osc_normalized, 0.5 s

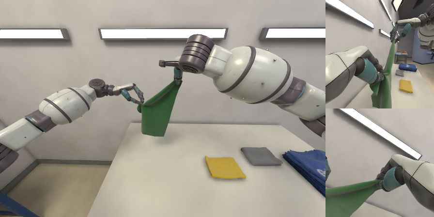R 741 -77 1369, 51 3 -86, 86 -7 51, 0, tips 19 49 153, 31 62 155, 7 66 155. L 762 133 1236, -25 -70 -67, -55 67 -50, 0, tips 21 -45 153, 31 -63 155, 4 -59 154. Base. Head 0 30. Camera 172 0 1525, 87 0 -50, 0 -100 0

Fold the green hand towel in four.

[0.007, 0.113, 0.184, -0.300, -0.098, -0.095, 1.00, 0.000, 0.000, 0.000, 0.000, 0.000, 0.000, 0.000, 0.000, 0.000, -0.018, -0.112, -0.084, -0.079, 0.076, 0.048, 1.00, 0.000, 0.000, 0.000, 0.000, 0.000, 0.000, 0.000, 0.000, 0.000, 0.000, 0.000, 0.000, 0.000, 0.000]
